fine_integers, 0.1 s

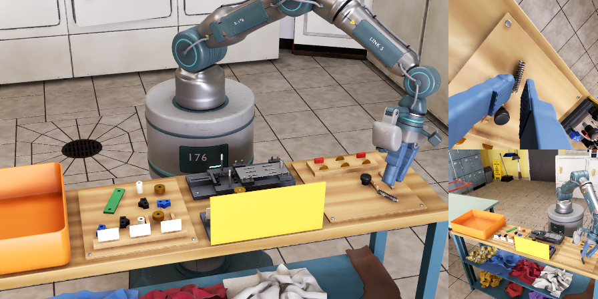R 557 429 857, 17 -25 -95, 55 -78 31, 15. Base. Camera 1927 -116 1725, -87 9 -48, 10 99 0
55660,42877,85725,27096,8561,1305,1453,0,0,0

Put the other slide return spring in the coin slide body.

56218,42248,84059,27020,8800,1323,1453,-8,23,0
